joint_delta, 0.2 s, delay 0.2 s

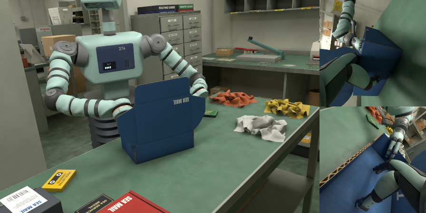R joints 58 30 -59 78 105 -67 -27, 478 -9 13, 1 2 -100, 1 100 2, 81, tips 14 -6 103, 17 89 104, 3 89 105. L joints 24 41 -28 101 90 -52 -56, 490 140 33, 51 -20 -84, -5 97 -26, 4, tips 14 -33 102, 19 -48 105, 3 -51 104. Torso joints 299. Base. Camera 1414 -355 510, -87 37 -32, 42 91 -7

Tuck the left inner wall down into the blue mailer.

R496491494482496500493499t503500501i500500500m499498502 L484486485549309507561496t505497499i498508497m500506497 T499
